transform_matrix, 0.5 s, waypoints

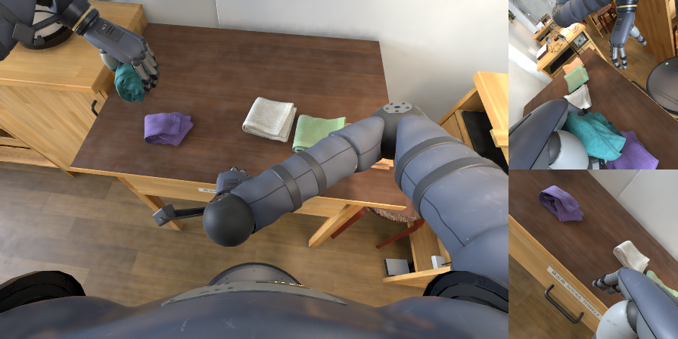R 314 55 859, -3 0 -100, 100 4 -3, 96, tips 15 -12 123, 21 102 125, 4 106 125, -13 107 122, -27 104 103. L 553 263 983, 0 0 -100, 21 98 0, 22, tips 15 -26 125, 21 -63 125, 4 -63 125, -13 -58 122, -28 -59 109. Base. Head 0 62. Camera 115 0 1397, 47 0 -88, 0 -100 0
right matrix: -0.035 0.999 -0.031 0.314 0.999 0.035 0.003 0.055 0.004 -0.031 -1.000 0.859; gripper: 0.096; thumb: 0.015 -0.012 0.123; index: 0.021 0.102 0.125; middle: 0.004 0.106 0.125; ring: -0.013 0.107 0.122; little: -0.027 0.104 0.103
left matrix: -0.979 0.205 0.001 0.553 0.205 0.979 0.005 0.263 0.000 0.005 -1.000 0.983; gripper: 0.022; thumb: 0.015 -0.026 0.125; index: 0.021 -0.063 0.125; middle: 0.004 -0.063 0.125; ring: -0.013 -0.058 0.122; little: -0.028 -0.059 0.109
base: 0.000 0.000 0.000
head: 0.000 1.082

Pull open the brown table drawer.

right matrix: 0.103 0.988 0.116 0.299 0.995 -0.103 -0.009 0.075 0.003 0.116 -0.993 0.774; index: 0.021 0.106 0.124; ring: -0.012 0.106 0.121; little: -0.028 0.105 0.102
left matrix: -0.979 0.205 0.001 0.553 0.205 0.979 0.004 0.263 0.000 0.004 -1.000 0.983; gripper: 0.020; thumb: 0.015 -0.028 0.124; ring: -0.013 -0.057 0.121; little: -0.028 -0.060 0.109
